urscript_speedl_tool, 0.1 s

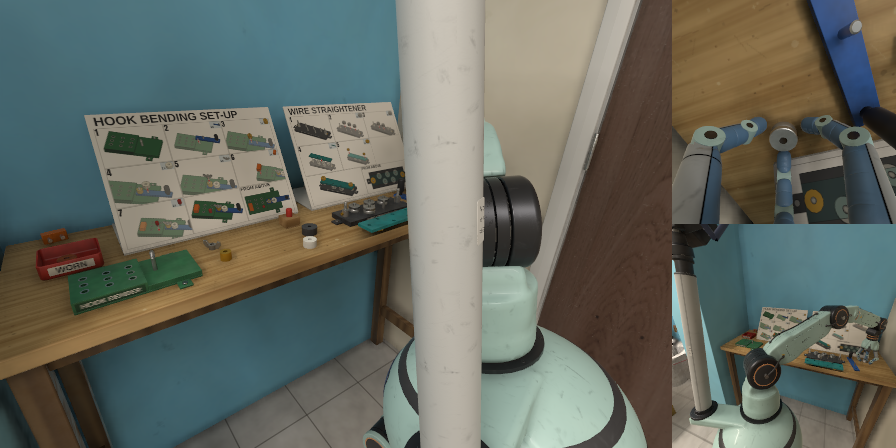R 283 349 1098, 1 100 2, -98 1 19, 45, tips 0 -31 146, 26 15 146, -26 15 147. Base. Camera 364, 1 41 91, 100 -2 0

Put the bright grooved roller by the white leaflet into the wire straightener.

speedl(in_tool([0.000, 0.000, 0.000, 0.00, 0.00, 0.00]), a=5)
rq_move(184)
set_thumb([0.000, 0.041, 0.000])
set_index([-0.028, -0.018, -0.002])
set_middle([0.043, -0.025, -0.001])
set_base([0.000, 0.000, 0.00])
